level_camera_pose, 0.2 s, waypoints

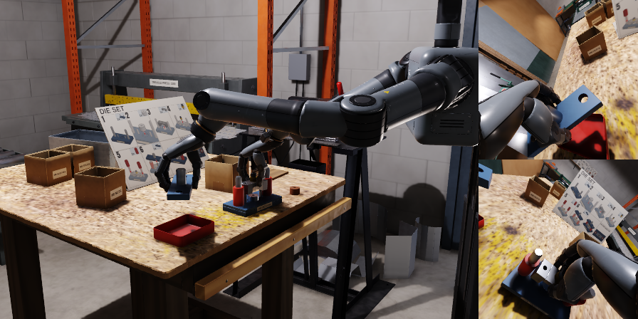R 36 416 1405, -1 100 -1, -76 0 66, 30, tips 16 22 123, 25 69 125, 6 69 125, -14 43 56. L -149 361 1194, 0 100 -1, 100 0 -2, 48, tips 17 -13 124, 26 -78 125, 6 -77 124, -15 -77 121. Base. Camera 499, 0 24 97, 100 0 0
R509604601499600499424500566030t500500500i500500500m500500500r500500500 L463590548500600499600500498048t500500500i500500500m500500500r500500500 B500500500

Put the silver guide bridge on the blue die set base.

R510604601499600499424500566016t503526493i499488497m500487495r500499501 L463589549500600499600500498034t503466491i498520496m500511497r499503500
